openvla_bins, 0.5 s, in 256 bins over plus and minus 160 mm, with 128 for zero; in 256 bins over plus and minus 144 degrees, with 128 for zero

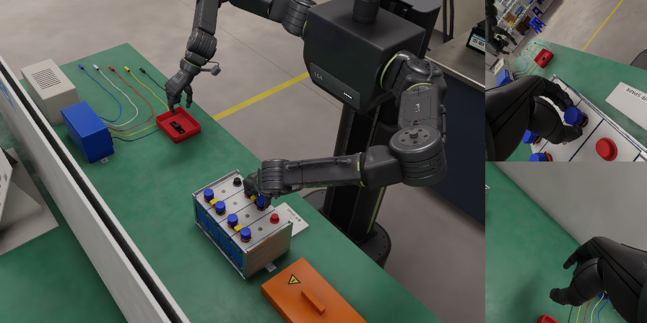R -186 -161 1350, 0 71 71, -79 43 -43, 22, tips 12 15 105, 13 63 105, 5 36 62, -8 34 55, -18 33 50. L 51 96 1172, 2 72 69, 40 63 -67, 32, tips 13 -16 105, 20 -61 106, 6 -60 105, -9 -35 49, -18 -34 44. Base. Camera 1055, 0 -71 -71

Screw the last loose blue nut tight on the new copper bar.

128 128 128 128 128 128 71 128 128 128 128 128 128 128 128 128 128 128 128 128 128 128 128 127 128 128 108 108 101 127 127 128 128 128 128 127 127 129 128 129 132 128 128 131 128 128 128
